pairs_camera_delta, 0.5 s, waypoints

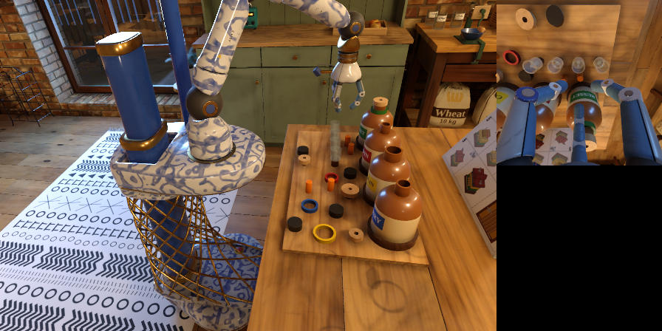R 317 -203 1073, 8 80 59, 66 -49 58, 42, tips 0 -29 147, 25 15 146, -25 14 147. Base. Camera 657, -8 -81 -58

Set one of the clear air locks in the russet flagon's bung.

position x=-12 y=+59 z=+44 rotation rx=+0.2 ry=+0.8 rz=+0.8 grip=+1 thumb thumb_x=+0 thumb_y=+0 thumb_z=+0 index index_x=+0 index_y=+1 index_z=+0 middle middle_x=+0 middle_y=+0 middle_z=+0 | base forward=+0 left=+0 turn_left=+0.0
